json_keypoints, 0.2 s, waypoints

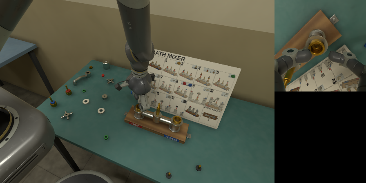R 498 -142 117, 3 1 -100, 62 78 3, 31, tips 0 -29 158, 30 125 157, 0 26 160, -30 123 158. Camera 72 -367 661, 62 34 -70, 49 -87 1
{"arm": {"points": [494.3, -143.0, 236.7, 481.8, -161.6, 116.0, 513.8, -121.7, 117.4], "thumb": [0.0, -28.6, 158.0], "index": [30.3, 124.8, 156.9], "middle": [0.0, 25.9, 160.4], "ring": [-30.3, 123.3, 158.3]}}

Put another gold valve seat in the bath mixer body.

{"arm": {"points": [506.0, -115.0, 244.7, 492.6, -135.6, 124.0, 526.4, -91.4, 125.5], "thumb": [0.0, -30.5, 158.0], "index": [30.3, 125.3, 156.9], "middle": [0.0, 28.9, 160.4], "ring": [-30.3, 124.9, 156.7]}}
